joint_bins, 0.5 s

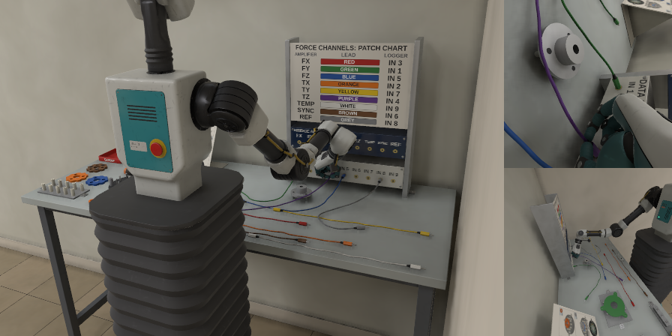R joints 41 9 58 38 -73 -105, 647 -247 54, 52 -17 -84, 9 99 -14, 0, tips 18 36 106, 20 52 108, 7 45 63, -11 43 56, -22 41 51. Torso joints 439. Base. Camera -922 -680 736, 84 41 -36, 42 -91 -5

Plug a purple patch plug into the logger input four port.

120 129 141 128 124 132 0 128 128 128 128 128 128 128 128 128 128 128 128 128 128 128 128 128 128 128
